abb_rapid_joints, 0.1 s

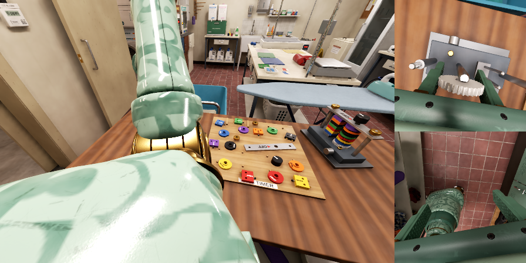R joints 115 60 -95 114 -118 117 -165, 445 -283 173, 0 0 -100, 0 -100 0, 110. L joints 13 136 -109 93 28 38 -73, -1 750 133, 11 32 -94, 94 -35 -1, 56. Torso joints 287. Base. Head 83 38. Camera 98 83 475, 9 78 -62, 99 -12 0
T_ROB_R: MoveAbsJ [115.3,60.0,-94.8,114.2,-118.1,116.5,-164.6], vmax, fine, tool0;
T_ROB_R: g_MoveTo 110.0;
T_ROB_L: MoveAbsJ [13.0,136.2,-108.9,92.6,28.4,38.3,-73.1], vmax, fine, tool0;
T_ROB_L: g_MoveTo 55.8;
Set_torso [287.2];
Set_base [0.0,0.0,0.0];
Set_head [83.2,38.4];

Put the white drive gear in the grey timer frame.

T_ROB_R: MoveAbsJ [115.2,59.9,-94.9,114.0,-118.1,116.5,-164.8], vmax, fine, tool0;
T_ROB_L: MoveAbsJ [27.0,135.1,-111.0,97.9,36.6,20.5,-78.4], vmax, fine, tool0;
T_ROB_L: g_MoveTo 51.5;
Set_base [-0.1,0.0,0.0];
Set_head [83.1,38.4];
